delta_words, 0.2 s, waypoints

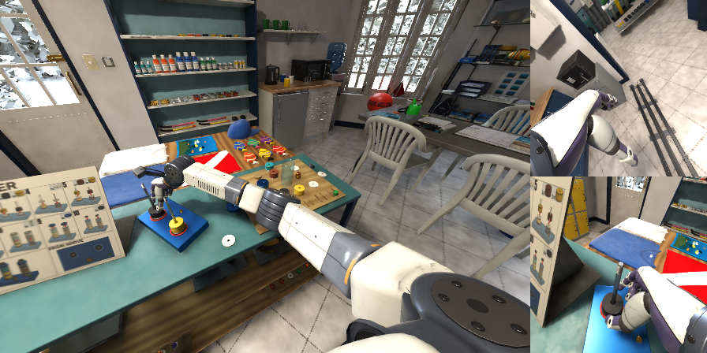R -400 472 457, -34 88 -32, -65 2 76, 35, tips 15 12 124, 15 81 125, 6 43 74, -10 41 64, -22 39 57. L -668 252 -388, 0 100 0, 82 0 58, 96, tips 15 12 123, 21 -106 124, 4 -106 125, -13 -107 122, -28 -104 102. Base. Head -28 37. Camera 556, 0 60 80, 100 0 0

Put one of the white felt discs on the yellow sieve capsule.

R right 67 up 14 tipaway 0 open 1t500500500i500500500m500500500r500499502l500500502 L right 1 B500501500
